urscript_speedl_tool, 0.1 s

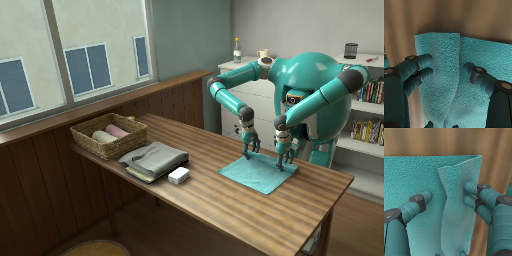R 254 757 1375, 15 97 17, 65 -23 72, 46, tips 0 -32 146, 12 31 146, -12 31 147. L 386 758 1251, 15 97 17, -65 23 -73, 46, tips 0 32 146, 12 -31 146, -12 -31 147. Base. Camera 1557, -2 40 92, 100 6 0

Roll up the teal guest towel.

speedl(in_tool([0.000, -0.014, -0.006, 0.45, -0.02, -0.01]), a=5) # right
rq_move(160) # right
set_thumb([0.000, 0.000, 0.000]) # right
set_index([0.000, 0.000, 0.000]) # right
set_middle([0.000, 0.000, 0.000]) # right
speedl(in_tool([-0.002, 0.006, -0.007, -0.42, -0.01, 0.01]), a=5) # left
rq_move(162) # left
set_thumb([0.000, 0.000, 0.000]) # left
set_index([0.000, 0.000, 0.000]) # left
set_middle([0.000, 0.000, 0.000]) # left
set_base([0.000, 0.000, 0.00])
